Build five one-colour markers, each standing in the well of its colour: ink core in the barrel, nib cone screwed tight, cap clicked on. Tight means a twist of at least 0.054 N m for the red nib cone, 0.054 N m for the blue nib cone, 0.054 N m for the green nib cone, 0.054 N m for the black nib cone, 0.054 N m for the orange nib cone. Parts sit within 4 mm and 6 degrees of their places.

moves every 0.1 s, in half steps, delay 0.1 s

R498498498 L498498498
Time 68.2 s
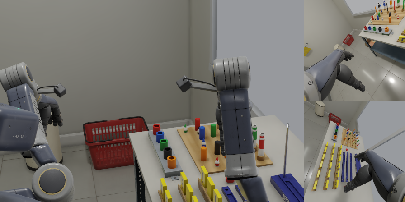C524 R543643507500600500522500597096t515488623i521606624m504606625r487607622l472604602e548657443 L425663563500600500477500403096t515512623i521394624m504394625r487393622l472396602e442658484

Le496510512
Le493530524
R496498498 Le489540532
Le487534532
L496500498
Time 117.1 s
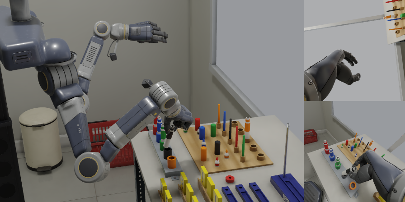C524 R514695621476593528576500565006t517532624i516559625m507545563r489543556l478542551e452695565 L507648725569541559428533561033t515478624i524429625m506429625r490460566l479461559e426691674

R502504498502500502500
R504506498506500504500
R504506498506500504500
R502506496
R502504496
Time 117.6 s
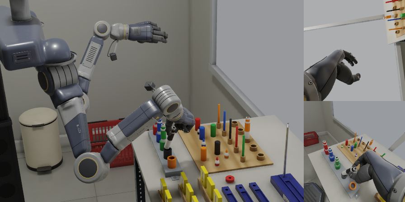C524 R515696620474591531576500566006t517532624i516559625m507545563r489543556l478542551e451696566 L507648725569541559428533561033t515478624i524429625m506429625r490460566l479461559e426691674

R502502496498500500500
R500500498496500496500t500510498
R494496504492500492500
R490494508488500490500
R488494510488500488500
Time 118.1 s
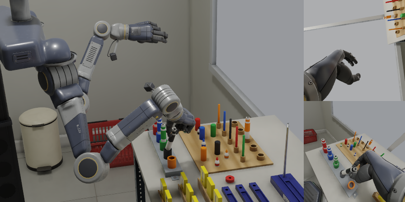C524 R515697620477594527576500566006t517531624i516559625m507545563r489543556l478542551e451696566 L507648725569541559428533561033t515478624i524429625m506429625r490460566l479461559e426691674

R488496512488500488500
R488498512488500488500
R488498510488500488500t499511497
R488500508490500490500e500496496
R490502510490500492500
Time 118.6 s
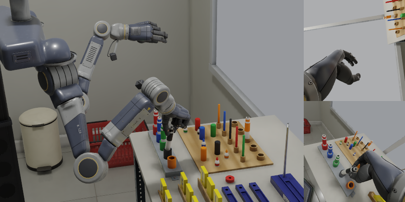C524 R513697622487598515576500566006t516531624i516559625m507545563r489543556l478542551e451696566 L507648725569541559428533561033t515478624i524429625m506429625r490460566l479461559e426691674

R490504510490500492500
R490504510492500492500
R490504508492500492500
R490506508494500492500
R490508508494500494500
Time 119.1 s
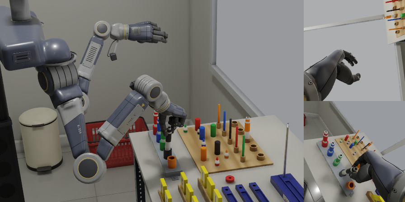C524 R512698624495600506576500565006t516531624i516559625m507545563r489543556l478542551e450697566 L507648725569541559428533561033t515478624i524429625m506429625r490460566l479461559e426692674

R492506506494500494500
R492506506494500494500
R494508506
R496510504498500498500
R496510500
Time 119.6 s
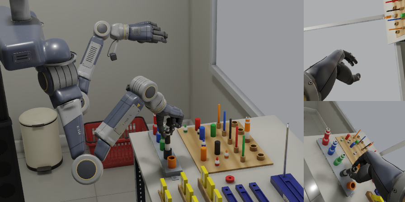C524 R510701625499600502576500566006t516531624i516559625m507545563r489543556l478542551e448699568 L507648725569541559428533561033t515478624i524429625m506429625r490460566l479461559e426692674

R496510500
R498510502
R498510502
hold
R496500500
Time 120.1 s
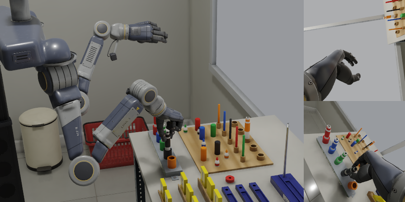C524 R510704625499600501576500566006t516531624i516559625m507545563r489543556l478542551e445701570 L507648725569541559428533561033t515478624i524429625m506429625r490460566l479461559e426692674

hold
hold
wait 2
R498500502
R500500502
hold
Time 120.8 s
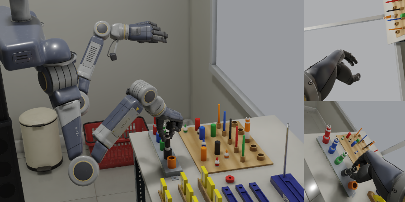C524 R510704625499600501576500566006t516531624i516559625m507545563r489543556l478542551e444701570 L507648725569541559428533561033t515478624i524429625m506429625r490460566l479461559e426692674

hold
Rt500510497i501491497
R498498502500502500500t500504499i500496499
Rt500499500i500501500
R498494500500502500500t500498500i500502500
R498474500t500497500i500503500
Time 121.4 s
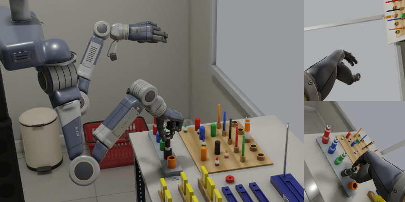C524 R511704626499600501576500565007t515530624i516560625m507545563r489543556l478542551e445701570 L507648725569541559428533561033t515478624i524429625m506429625r490460566l479461559e426692674

R500454502t500496500i500503500
R516454510498502498500t500492500i500510500m500499503r500499502l500499501
R537464519500504498500m500500504r500498506l501498505
R563476530500506500500m500500506r500499504l500499503e572458498
R583486538500508500500m499500506r501497504l501499505e576456508
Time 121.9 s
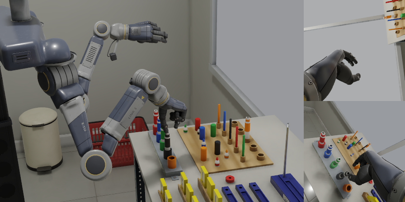C524 R515695627499600501577500563019t515523625i516570625m507544566r490542558l478541553e456694567 L507648725569541559428533561033t515478624i524429625m506429625r490460566l479461559e426692674

R591494541500510498500m499500506r501498504l501499504e573460522
R593500541500510498500m500499504l501499504e565464530
R593504541500508498500m500500502r500500502e559464534
R593504541500508498500m500500501r499500502
R593504539500510498500m500500501
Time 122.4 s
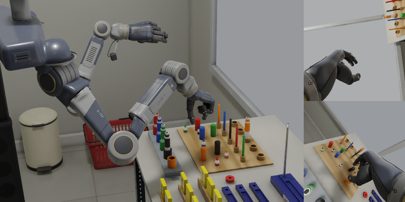C524 R541694638499600501582501557022t515521624i516572625m506543573r491540564l479539559e476682573 L507648725569541559428533561033t515478624i524429625m506429625r490460566l479461559e426691674

R593506539500510498500r500501501
R593508539500510496500i499500500r500501501
R593510539498510496500e546454559
R593510539498508498500e544448565
R589512537500508498500e538448573
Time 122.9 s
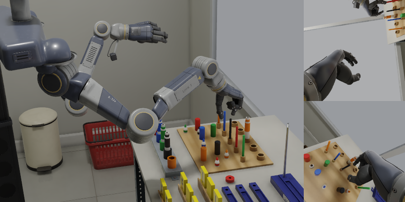C524 R567695649499600500587501549022t515521624i515572625m506543574r490540566l479539559e491671587 L507648725569541559428533561033t515478624i524429625m506429625r490460566l479461559e426692674

R569514530500508496500
R547514521
R524510509
R508504502500502498500
hold
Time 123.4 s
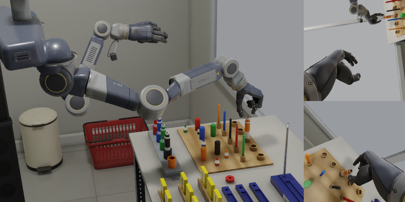C524 R585699657500600500589500545022t515521624i515572625m506543574r490540566l479539559e497661602 L507648725569541559428533561033t515478624i524429625m506429625r490460566l479461559e426692673

hold
hold
R496510498t500505500i500496500
R496522496i500495500
R496530496t500505500i500495500
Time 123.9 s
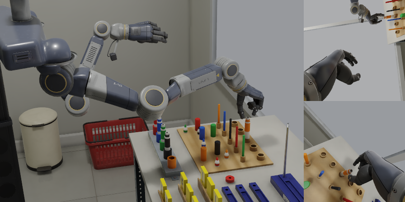C524 R585701656500600500590500544019t515523624i515570625m506543574r490540566l479539559e497661602 L507648725569541559428533561033t515478624i524429625m506429625r490460566l479461559e426692674

R496530498t500505500i500495500
R496524500i500495500
R496516502t499504500i500495500
Rt499504500i500495500
Rt500504500i501495500
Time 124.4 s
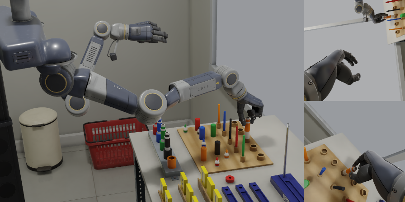C524 R585708656500600500590500544008t515530625i515563626m506543574r490540566l479539559e496665603 L507648725569541559428533561033t515478624i524429625m506429625r490460566l479461559e426692674

Rt500505500i501494500
R496498500t501504499i501496499
Rt501508497i501492497m500500498r500500498l500500498
Rt501512496i501489496m500500497r500500497
R496494500m500500497r500500497l501500497
